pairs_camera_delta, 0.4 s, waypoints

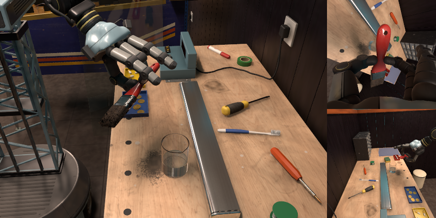R -55 -61 753, 63 76 16, 52 -27 -81, 14, tips 0 -22 157, 30 100 175, 0 15 160, -30 95 177. Camera 610, -1 -81 -59

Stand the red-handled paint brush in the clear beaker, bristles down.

position x=+38 y=-30 z=-39 rotation rx=+10.8 ry=+24.6 rz=-7.0 grip=-13 thumb thumb_x=+0 thumb_y=+4 thumb_z=-2 index index_x=+0 index_y=+0 index_z=+0 middle middle_x=+0 middle_y=-8 middle_z=-4 ring ring_x=+0 ring_y=+0 ring_z=+0
